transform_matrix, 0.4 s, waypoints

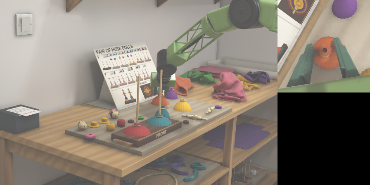R 1225 -318 864, 43 -51 -74, -77 -64 0, 40. Camera 95 1469 1389, 56 -80 -24, -81 -58 3
matrix: 0.476 -0.765 0.433 1.225 -0.566 -0.644 -0.515 -0.318 0.672 0.000 -0.740 0.864; gripper: 0.040

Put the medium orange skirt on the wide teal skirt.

matrix: 0.476 -0.766 0.432 1.225 -0.567 -0.643 -0.515 -0.318 0.672 0.000 -0.740 0.863; gripper: 0.016
